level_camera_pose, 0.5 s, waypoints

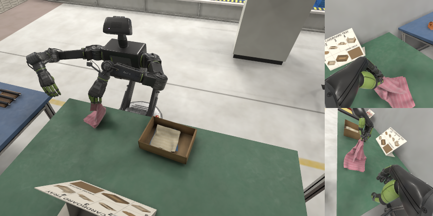R -665 844 939, 18 98 -4, 50 -12 -86, 41, tips 16 19 125, 21 75 126, 4 75 126, -12 75 122, -27 77 109. L -415 831 843, -30 95 5, 32 5 95, 0, tips 13 -40 125, 20 -52 126, 4 -51 126, -12 -47 122, -28 -49 109. Base. Camera 1014, -1 73 68, 100 2 0
R334711485518598496550488414041t500500500i500500500m500500500r500500500l500500500 L396708461470595505532505595000t500500500i500500500m500500500r500500500l500500500 B500500500

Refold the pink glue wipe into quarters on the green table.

R347714481537592488523478405039t499501500i500499500m499500500l500499500 L398699461461592502531512594000t503482493i499512495m500505497
